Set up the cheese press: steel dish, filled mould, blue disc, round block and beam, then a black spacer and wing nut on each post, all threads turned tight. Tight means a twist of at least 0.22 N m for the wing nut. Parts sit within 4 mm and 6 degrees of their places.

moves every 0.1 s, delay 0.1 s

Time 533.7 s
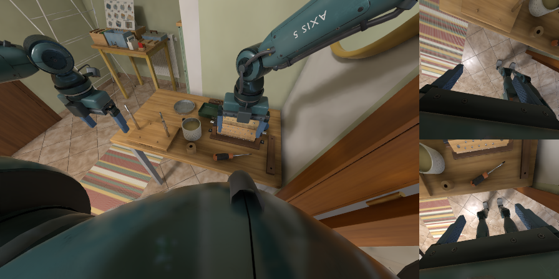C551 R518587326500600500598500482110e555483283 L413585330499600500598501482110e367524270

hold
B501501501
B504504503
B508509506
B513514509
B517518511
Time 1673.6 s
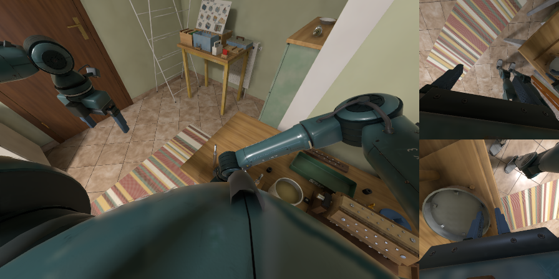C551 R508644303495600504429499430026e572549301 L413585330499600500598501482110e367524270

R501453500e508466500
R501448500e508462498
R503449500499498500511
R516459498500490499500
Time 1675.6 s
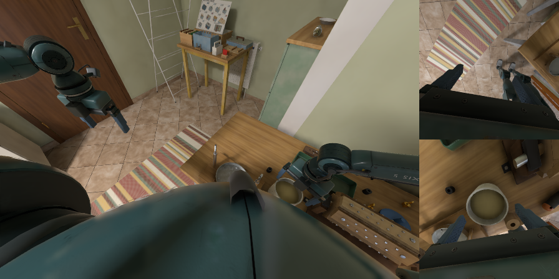C551 R573630296500600500558500419110e625539256 L413585330499600500598501482110e367524270

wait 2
R499510502
R498520504
R499525502
R499526501
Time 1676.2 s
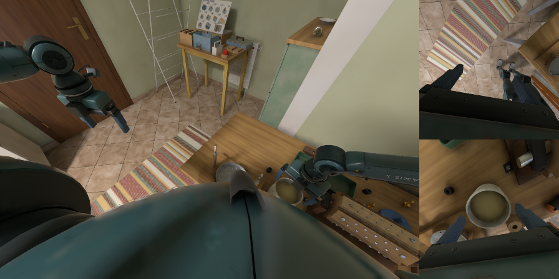C551 R572635297500600500558500419110e624541259 L413585330499600500598501482110e367524270

R499525500e497518503
R500521500e498517500
R501512499
R500503500
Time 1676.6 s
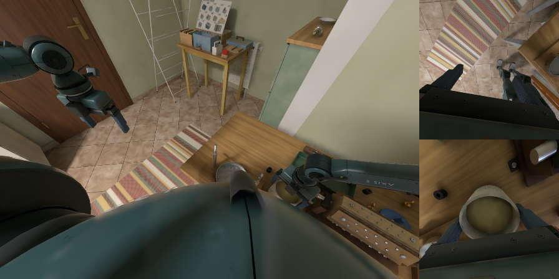C551 R572645297500600500558500418110e622548261 L413585330499600500598501482110e367524270

hold
R500500500500499500495
hold
hold
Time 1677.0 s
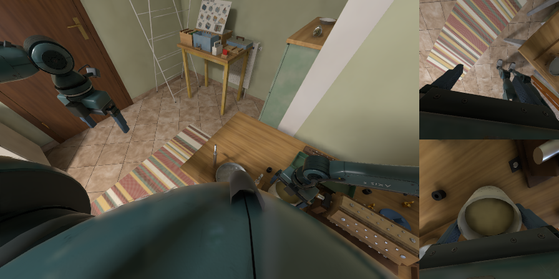C551 R572646297500600500558500419109e622549261 L413585330499600500598501482110e367524270

R500500500500500500495
hold
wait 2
R500500500500501500495
hold
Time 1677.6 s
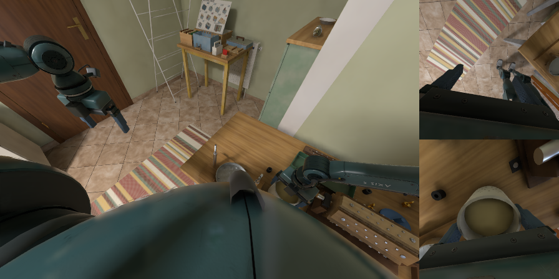C551 R572646297500600500559500419103e622549261 L413585330499600500598501482110e367524270

R500500500500500500500
hold
R500498500
R500489500
R498477502
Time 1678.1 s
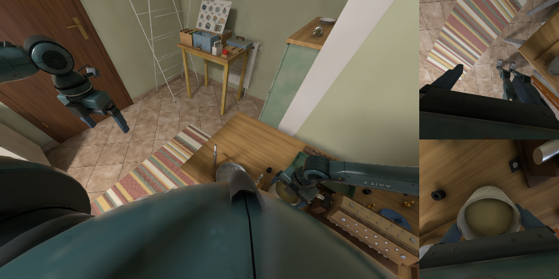C551 R572646297500600500558500419103e622549261 L413585330499600500598501482110e367524270

R491467509500498500500
R484462518500497500500
R476469526501495500500
R469481532501493500500
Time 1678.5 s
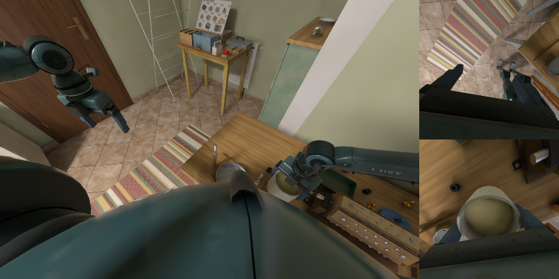C551 R567632302500600500561500421103e622544262 L413585330499600500598501482110e367524270

R466490535500493500500e473498540
R466494535500493500500e471499538
R466496535501493500500e469500535
R465496534501493500500
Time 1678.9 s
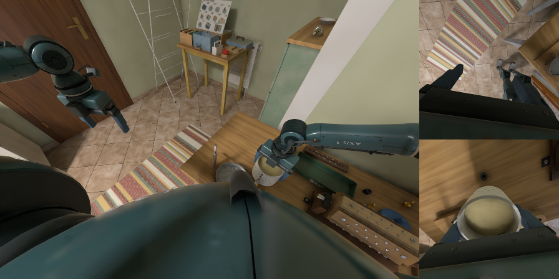C551 R553628317500600499569500428103e611542278 L413585330499600500598501482110e367524270

R461495529501493500500
R458496520501493500500
R458496501501495500500
R461497482500497500500
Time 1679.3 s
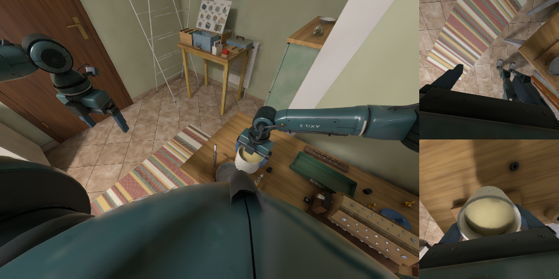C551 R535627328500600500576500435103e596544291 L413584330499600500598501482110e367524270

R466500471
R473503470
R483508479
R492512489
